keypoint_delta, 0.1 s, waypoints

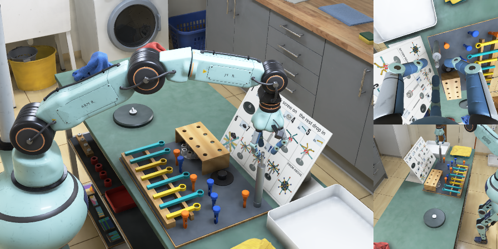R 238 911 1208, 0 100 1, -95 0 30, 39, tips 0 -28 146, 24 14 146, -24 14 146. Base. Camera 1158, 0 56 83, 100 0 0

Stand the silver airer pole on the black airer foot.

R498578502504500498496500502t500500500i500501500m500501500 B500500500
